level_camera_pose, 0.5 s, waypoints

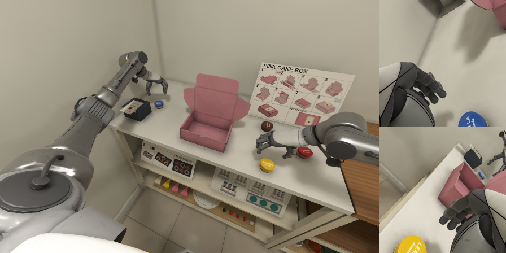R 326 481 352, 9 98 19, -91 0 41, 77, tips 11 4 134, 25 98 136, 6 97 135, -11 98 132. L -198 470 791, -7 98 18, -94 0 -34, 77, tips 11 -5 134, 25 -97 135, 7 -97 135, -11 -98 132. Base. Head 25 43. Camera 1434, 0 69 73, 100 0 0
R582620338509598519409500541077t500500500i500500500m500500500r500500500 L451617448493598518406500466077t500500500i500500500m500500500r500500500 B500500500 E500500

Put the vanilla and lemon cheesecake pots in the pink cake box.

R582621337509598519409500541077 L450621449492598519406500465076 E499500
